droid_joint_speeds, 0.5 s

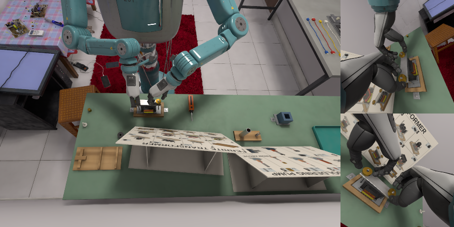R joints 47 10 -59 98 8 -92 59, 496 -15 911, 0 -1 -100, 100 0 0, 28, tips 14 25 124, 24 69 125, 6 68 125. L joints 60 34 -67 94 68 -57 -11, 496 81 911, 0 1 -100, -46 89 1, 28, tips 16 -25 124, 23 -68 125, 6 -68 125. Torso joints 349. Base. Camera 868 86 1558, -42 6 -90, 3 100 6

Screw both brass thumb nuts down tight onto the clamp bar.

[0.29, 0.37, -0.07, -0.28, 1.55, 0.90, -2.10, 0.69, 0.000, 0.000, 0.000, 0.000, 0.000, 0.000, 0.002, 0.000, 0.000, -0.32, -0.34, 0.17, 0.35, -1.56, -1.03, 2.27, 0.70, 0.000, 0.000, 0.000, 0.000, -0.002, 0.000, 0.000, -0.003, 0.000, 0.000, 0.000, 0.000, 0.000]
